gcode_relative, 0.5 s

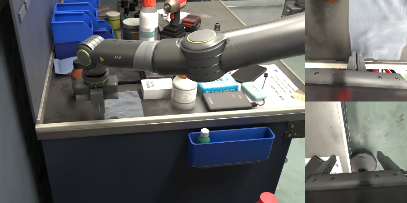R 596 64 992, 0 0 -100, 0 -100 0, 110. L 284 805 914, 7 -3 -100, -4 -100 3, 2. Camera -534 794 1496, 82 -14 -55, -15 -99 3

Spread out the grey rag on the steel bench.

T1 G91 G1 X-0.1 Y0.4 Z0.1
T2 G91 G1 X0.3 Y-17.8 Z0.3 A-0.1 B0.2 C0.2 S59.7
